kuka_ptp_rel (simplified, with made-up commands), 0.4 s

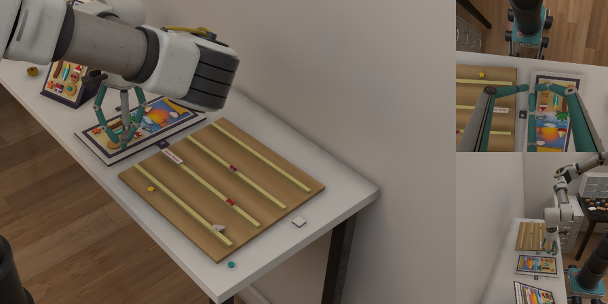R joints 59 14 -101 103 63 -81 25, 373 88 50, -12 -1 -99, 35 94 -5, 13, tips 0 -14 199, 11 6 199, -11 6 199. Torso joints 531. Base. Camera -70 -912 925, 45 62 -65, 81 -59 0

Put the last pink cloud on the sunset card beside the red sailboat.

PTP_REL {A1 -0.03, A2 11.44, A3 4.30, A4 -0.71, A5 8.75, A6 -1.80, A7 5.18}
GRIP(20.5)
SET_torso({t1 1.0})
